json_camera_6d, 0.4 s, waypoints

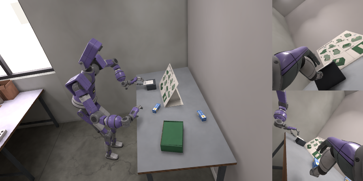R 23 201 1654, 48 20 85, 26 -96 7, 65, tips 15 7 124, 21 87 125, 4 87 125, -12 87 122. L 72 -92 2091, 94 29 20, -35 76 55, 25, tips 15 -27 124, 21 -67 125, 4 -67 125, -12 -68 122. Base. Camera 1226, -17 -80 -58
{"right": {"position": [0.023, 0.201, 1.654], "rotation": [-0.834, -0.190, 0.518, 0.264, -0.962, 0.071], "gripper": 0.065, "thumb": [0.015, 0.007, 0.124], "index": [0.021, 0.087, 0.125], "middle": [0.004, 0.087, 0.125], "ring": [-0.012, 0.087, 0.122]}, "left": {"position": [0.072, -0.092, 2.091], "rotation": [-0.009, 0.584, -0.811, -0.349, 0.759, 0.550], "gripper": 0.025, "thumb": [0.015, -0.027, 0.124], "index": [0.021, -0.067, 0.125], "middle": [0.004, -0.067, 0.125], "ring": [-0.012, -0.068, 0.122]}, "base": [0.000, 0.000, 0.000]}

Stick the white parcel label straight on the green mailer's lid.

{"right": {"position": [0.023, 0.201, 1.654], "rotation": [-0.834, -0.190, 0.518, 0.264, -0.962, 0.071], "gripper": 0.065, "thumb": [0.015, 0.007, 0.124], "index": [0.021, 0.086, 0.125], "middle": [0.004, 0.087, 0.125], "ring": [-0.012, 0.087, 0.122]}, "left": {"position": [0.092, -0.093, 2.090], "rotation": [-0.007, 0.585, -0.811, -0.347, 0.759, 0.551], "gripper": 0.025, "thumb": [0.015, -0.027, 0.124], "index": [0.021, -0.067, 0.125], "middle": [0.004, -0.067, 0.125], "ring": [-0.012, -0.067, 0.122]}, "base": [0.000, 0.000, 0.000]}
